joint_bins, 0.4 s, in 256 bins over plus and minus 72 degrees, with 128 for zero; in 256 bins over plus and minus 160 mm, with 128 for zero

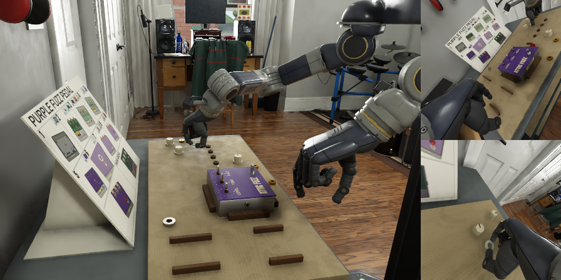R joints 40 64 -83 86 28 -101 98, 549 -267 35, -1 2 -100, 50 -86 -2, 9, tips 18 30 107, 18 63 108, 6 45 63, -10 42 56, -22 42 51. L joints 80 58 -75 128 62 -82 12, 397 225 131, 2 -1 -100, -91 42 -2, 28, tips 15 -17 124, 15 -76 125, 6 -43 74, -10 -40 66, -21 -39 59. Torso joints 486. Base. Camera 669 680 405, -17 -93 -34, -99 17 1

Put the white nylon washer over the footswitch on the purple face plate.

127 134 130 136 134 123 126 0 128 128 128 128 128 128 128 128 128 128 128 128 128 128 128 128 128 128 128 128 128 128 73 128 128 128 128 128 128 128 128 128 128 128 128 128 128 128 128 128 128 128
